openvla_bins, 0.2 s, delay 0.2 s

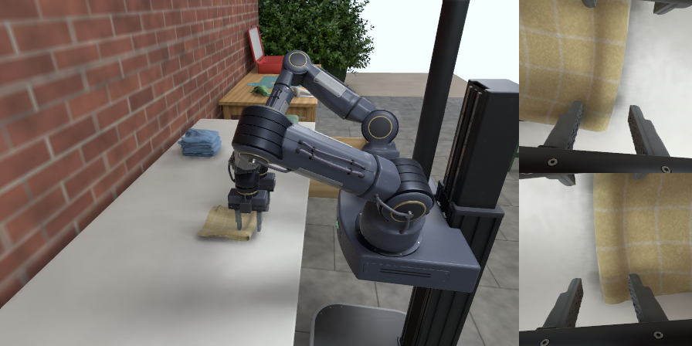R -5 113 1132, 2 90 44, -99 -6 16, 50. L -31 163 1036, 3 88 47, 99 5 -16, 50. Base. Camera 1457, -3 -89 -46

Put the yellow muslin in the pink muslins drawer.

128 131 129 128 128 129 116 128 131 130 128 128 129 117 128 128 128
